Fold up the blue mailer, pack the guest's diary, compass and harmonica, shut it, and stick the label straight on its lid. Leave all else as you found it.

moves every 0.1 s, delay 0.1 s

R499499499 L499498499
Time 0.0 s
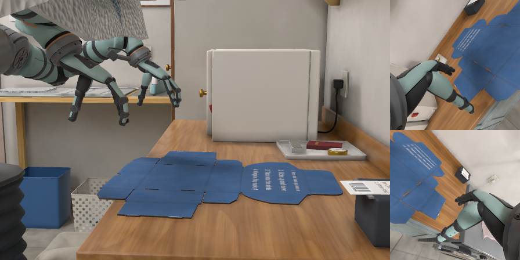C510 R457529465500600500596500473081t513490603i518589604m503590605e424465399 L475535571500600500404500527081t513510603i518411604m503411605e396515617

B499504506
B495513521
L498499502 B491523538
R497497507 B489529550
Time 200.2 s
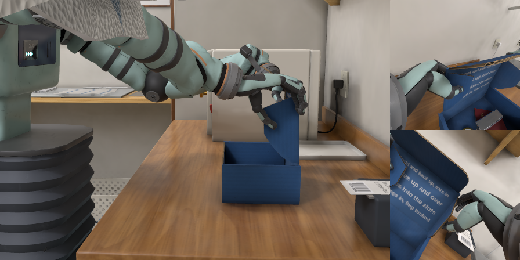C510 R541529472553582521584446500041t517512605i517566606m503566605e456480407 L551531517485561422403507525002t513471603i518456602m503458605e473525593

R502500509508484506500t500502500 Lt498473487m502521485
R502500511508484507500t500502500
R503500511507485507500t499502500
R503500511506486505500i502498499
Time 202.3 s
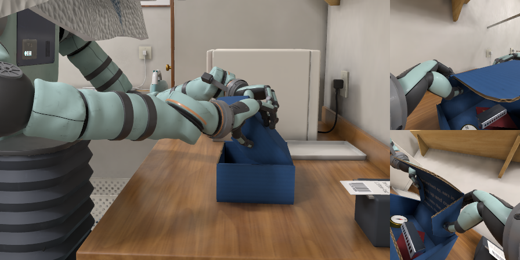C510 R529539478547567558567430526039t513514604i518566606m503566605e436516403 L537536519509558419414545523003t510473604i518460600m504457605e454541598

R501501501 L500505499m502522484
Rt502499500
hold
R500499500500501501500t501497500i500502499m500502500
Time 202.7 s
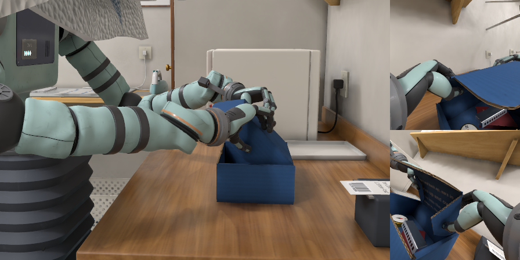C510 R528540478549565559565428525040t514513605i518566606m503566605e434520404 L537536519510558419415547523003t510474604i517460600m503457605e453542598

R498495494497505503500t501493500i500505499m500505500
R494490488494509505500t501492500i500505500
R489484490492511507500t501494500e508451479
R486479495491513508500t500498500e512446484 Li500503498m502523483
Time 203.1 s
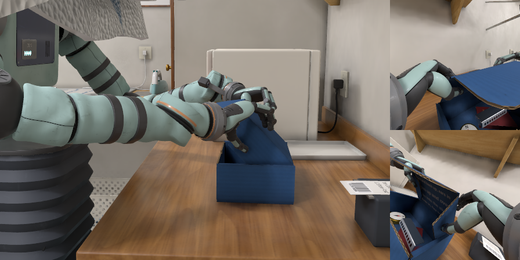C510 R527539475550569552570432523050t514507605i518570605m503570605e435513400 L537536519510558419415547523003t510474604i517460600m503457605e453542598

R483475499491514508500t499501500e512452491
R481472503491514508500e511461497
R481472505491514508500t499502500e513469502
R483473508491513508500e518476509
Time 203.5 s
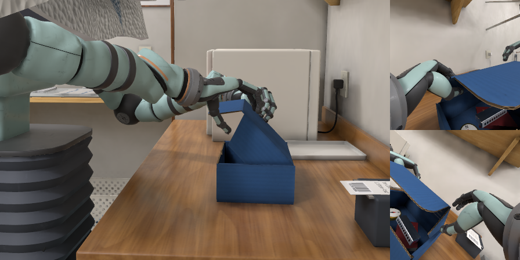C510 R521530474550579534580442517053t514506605i518572606m503571605e440493395 L537536519510558419415547523003t510474604i517460600m504457605e453542598

R489479519491512508500e529487519 Lt503468484i500502499
R495486530493511508500e539496532
R501493538494510507500e544500544
R506497542495509506500
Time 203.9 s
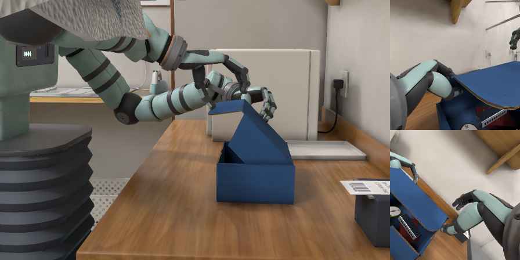C510 R514520481544589512589455505052t513507605i518572606m503571605e452486403 L537536519510558419415547523003t510474604i517460600m504457605e453542598

R507498543495508506500
R507500541496508506500
R511505532497508505500
R515510521498507504500
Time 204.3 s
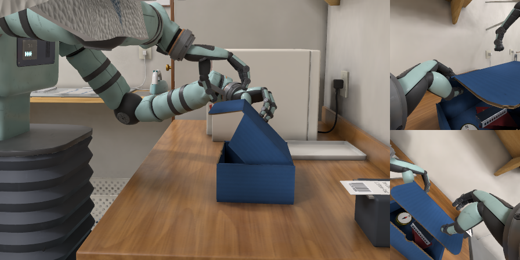C510 R517520500536593500593464496052t513507605i518572606m503571605e468488426 L537536519510557419415547523003t510474604i518460600m504457605e453542598

R514513510500505505500e507502519
R511516502501503507500
R509516498502501508500
R509514498502500509500
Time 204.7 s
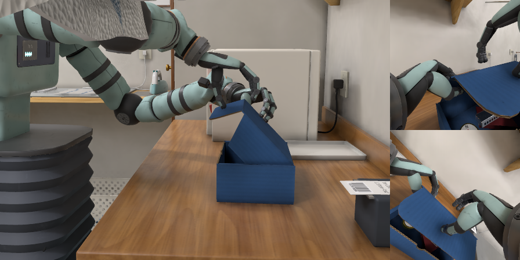C510 R522525506528596496595471489052t513507605i518572606m503571605e472489436 L537536519510557419415547523003t510474604i518460600m504457605e453542598

R509513498501500509500 Li499501500m502524482
R509512498501500509500
R510510498501500508500
R509509497501500506500t500502500 L500504499
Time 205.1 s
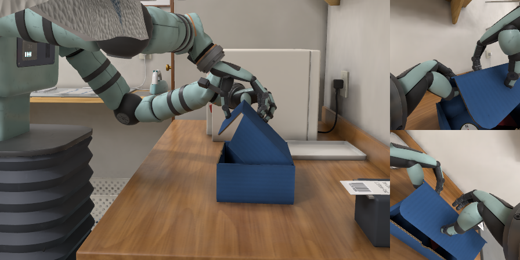C510 R526532505512599498598487488053t513506605i518572606m503571605e472491438 L536536519510558419415547523003t510474604i517460601m504457605e453542598

R502510498500500498500t500503500 L498507499500500500500
R496511499499500490500t500505500 L496509499t504468485i500502499m502523484
R493512500498500486500 L494511499501501499500
R492512500498500486500t500506500 L494512499501501499500
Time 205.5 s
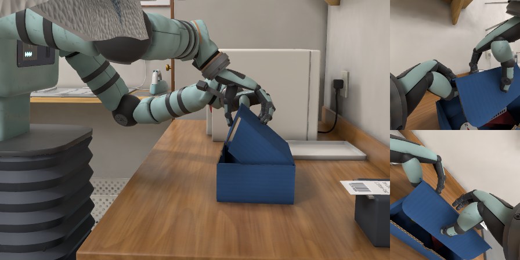C510 R527536505514599498598486488055t513504604i518572606m503571605e472493438 L536538519511557418415549522004t509474604i517460601m504456605e452543598

R493512500499500486500t500506500 L495512499501501500500t508465482i500507496m501517492
R494513499499500486500t500506500 L495513499501501500500
R494513499498500486500 L495515499501501500500
R495511500498500487500t500506500e496512501 L496514499502501501500
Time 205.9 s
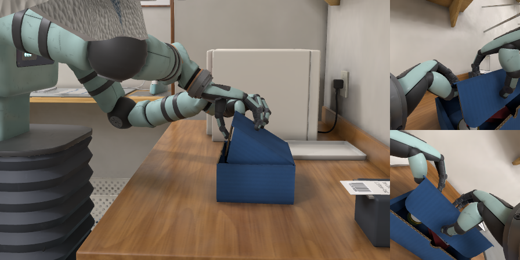C510 R524542505533594496593466488053t512506604i518572606m503571605e470500437 L533541520515555418418553521004t509474604i516460600m504453606e448545598

R498507500499500491500 L498512498502501502500
L500509498
hold
Rt501504501i500498500
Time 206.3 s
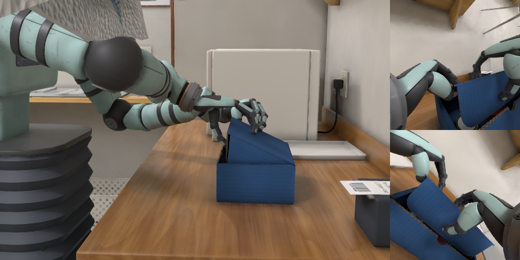C510 R523545506545589494588455489052t512508604i518573605m503572605e469504438 L532543520517553417420557520005t507473603i516459600m504451607e446546598

Rm501499501 L501508498
R500503499 L500509498503502500500
R500505499500499499500t501503500 L499511498503502496500
Rm500498500 L500510498503501498500
R500501499501500499500
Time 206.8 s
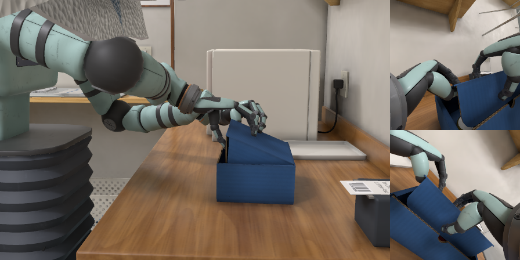C510 R522546506546589494588454490052t513508605i518572605m504572606e469504438 L532544520520552417424561520005t507472603i516459600m504451608e444547597

Rt500508500i500496500
R501500499m500498499
R501500499500500501500t500506500i500497500 L501506498t507475490i501506497m500516493
R501499499500500505500t500501500i500499500m500499500 L501505498503502503500t502491497i500502499m500506498
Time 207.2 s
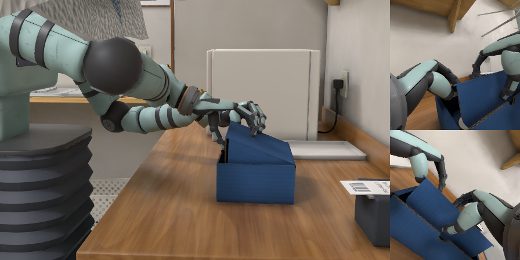C510 R522546506546588494588453489053t513507605i518572605m504573606e468505438 L532544520521552417424562519005t507472603i516459600m504451608e444547597

R501497499501500509500t500498500i500501500m500500501 L501504498t500501500i500499500m501500500
R500497498502500509500t500498500i500502500m500501501 L501502498t500501500i499498500m501499500
R498497499501500508500t500499500i500502500m500502500 L500500498t500502500i500498500m500499499
R496497499501500508500t500499500i500503500m500503500 L499498499t501502500i500498500m500498499
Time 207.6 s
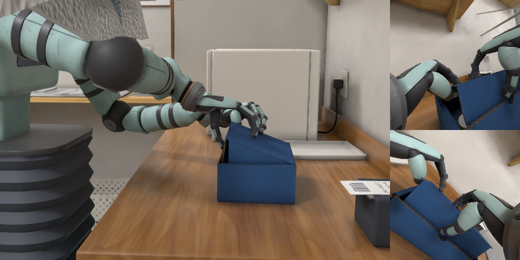C510 R522546505537593495592463489058t512503605i518574605m504574606e469503437 L532545519519553417424561521009t506474603i516458601m505449608e445547597

R496497500501500507500t500496500i500506500m500506500 L499496500t502504500i499493502m500494499
R497498500501500504500t500493500i500509500m500508500 L499495505t505510500i500482504m500488498
Ri500508500m500508500 L499496510t507514500i501478504m499485498
Rt500496500m500506499 L500496512t508513501m499490499
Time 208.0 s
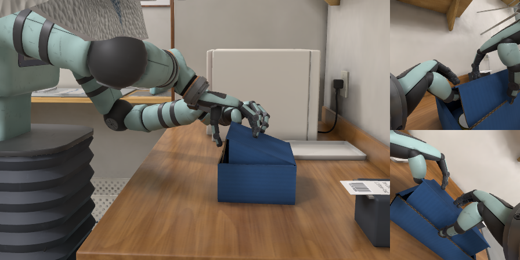C510 R521545506528596497595472488068t512500605i518581605m504581606e469502437 L532544520519554418423560522023t507481604i516449603m505443607e445546599

Ri500499500m500502499 L501496514t507509501i501493501
Rm500499500 L501496518t504504500i501499500
Ri500498500m500497500 L500495523t501499500
Ri500498500 L500493527502501500500t498495500
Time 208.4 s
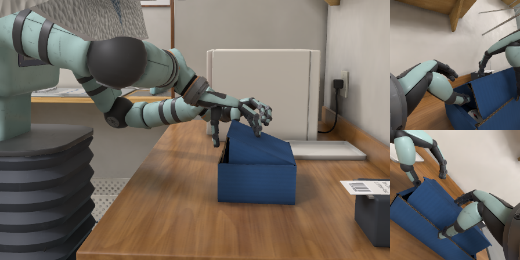C510 R521545506528596497595472488077t512496605i518584605m504586605e469502437 L533543526518554418423560522048t515494604i517434605m504433605e445545603

R498499499 L501492529504503499500t497494500
R496501500500500503500i500498500e501497501 L503493523509506499500i500499500
R493505500500500505500e501498501 L505494515513508498500
R492508500501500506500 L505495508515509498500
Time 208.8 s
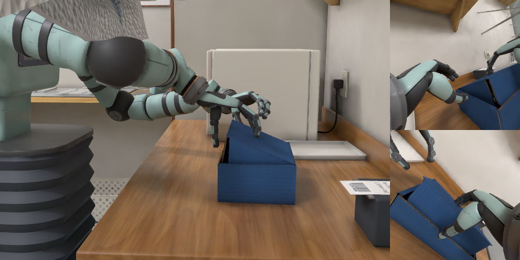C510 R521545506526596497596474488076t512496605i518584605m503584605e469501437 L534541539515560421425559530043t513489604i518434605m504433605e446540612

R493510500501500506500i500497501m500497501 L505495504516510498500
R495509500501500505500 L505496504516510497500
R495508499501500504500i500497501m500495501 L504496504515510497500
R496507499500500504500 L504496503516510498500
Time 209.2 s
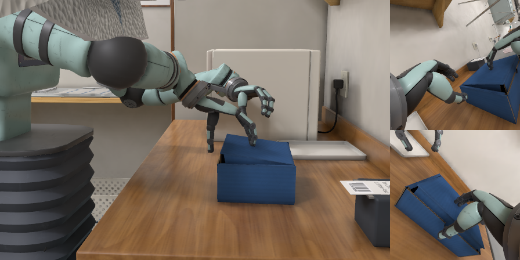C510 R518550506518598498598481488076t512496605i518583605m503585605e469502437 L537540543507577436433551554043t513488604i518434605m504433605e455531616

R497507499500500503500m500495500 L504496503516510498500
R498504499501500502500i500501500 L504496503515510498500
L505496503516509497500
Rm500494501 L505496503516509497500
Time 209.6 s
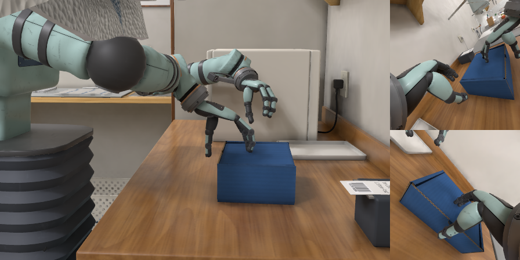C510 R517552506515599498598485488075t512496605i518582606m503585605e469503437 L538539545501589455445538574043t513488604i518434605m504433605e463522616

L504497503515510498500
Rm500493501 L504497503515510498500
L505496503516509498500
Ri500501499m500492501 L504496503515509498500
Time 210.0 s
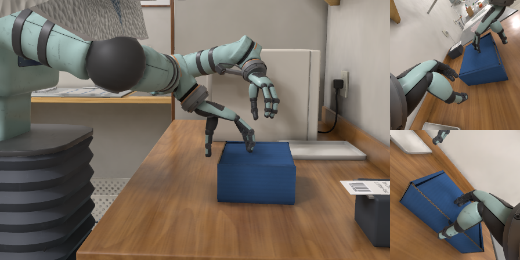C510 R517552506515599498598485488075t512496605i518582606m503585605e469503437 L541539548500597477459521589043t513488604i518434605m504433605e471513614

L503497502513508498500
L501498500508505498500
Rm500492502 L500498499503502499500
Rm500491502
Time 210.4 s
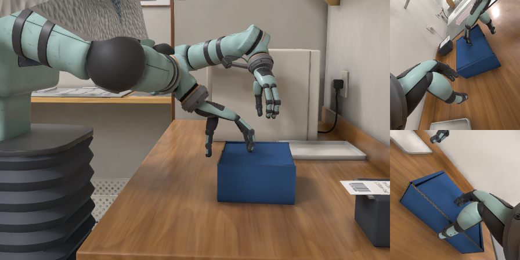C510 R517552506515599498598485488075t512496605i518583605m503584605e469503437 L543539550501600496469505595043t513488604i518434605m504433605e475507611

Ri500500501
R499501499t500502500i500495501m500493501 Lt500498500i500502500m500503499
R499494499t500507500i500489501m500490500 Lt500495500i500503500m500502499
R499485498500500501500t500511500i500489500m500488500 Lt501483498i500511499m500506499
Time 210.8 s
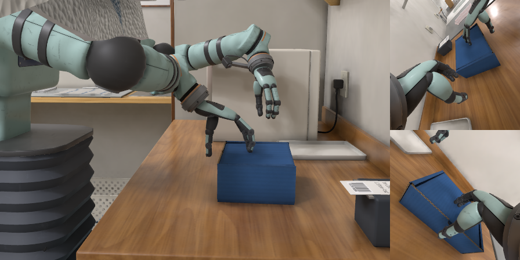C510 R517552506515599498598485488072t512497605i518580606m503583606e469503437 L543539550501600496470504595040t513487604i518434605m504435605e476507610

R500477491500500498500t500510500i500490500m500489500 Lt500496500i500502500m500501500
R501476481500499495500t500510500i500490500m500488500 Lt500503501
R504480466499499491500t500510500i500489500m500488500e491487469 Lt499507501i500496501
R506486454499499488500t500509500i500489500m500488500e484489460 L498498499
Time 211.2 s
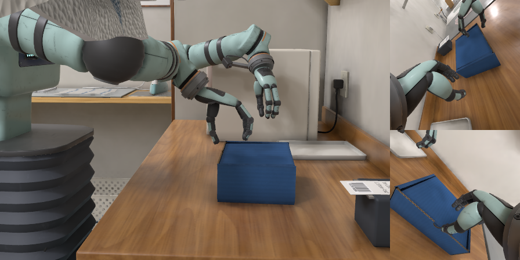C510 R519543500520598498597480489044t512510605i518566606m503567606e468499432 L543538550501600496470504595033t513482604i518438605m504437605e476507610

R507489450499499487500t500509499i500493499m500494499e479492457 Lt500502500i500499500
R507490449499499486500t500502499i500496499e476493459 L499499497
R507493449498499486500t501514497i500488497m500494498e473494461 L498500490
R507496449498499486500t500503500i500499500m500499500e470494464 L496500481
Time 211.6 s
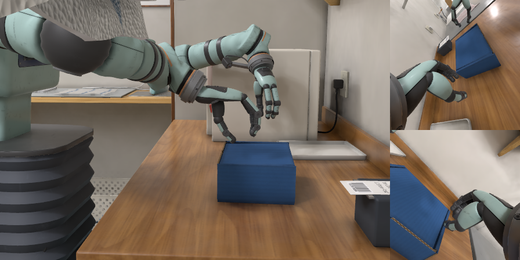C510 R523538478540592497591460491027t513518604i518557605m504558605e459495414 L543539549501600496470504595036t513485605i518437605m504436605e476507610

R507500449499498486500t500501500i500501500e469496469 L495500477
R508503449499498486500t501511497i499495498m500496499e470498473 L495501475
R508506449499499486500t500499501i500502501m500500501e472501478 L495502475
R509507452499499485500e476504484 L496502476
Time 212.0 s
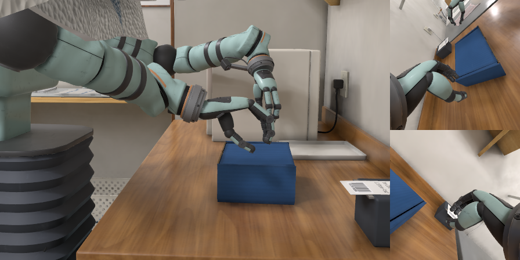C510 R527539455558581496581442494013t513527603i517551604m504554604e446493399 L541540538501600496470504595036t513485605i518436605m504436605e478508606

R514510460498499483500 L496501477
R519514471498500482500 L496501479
R524518484499500482500t500499500i500501500 L498500488
R526520495499500483500 L499499497
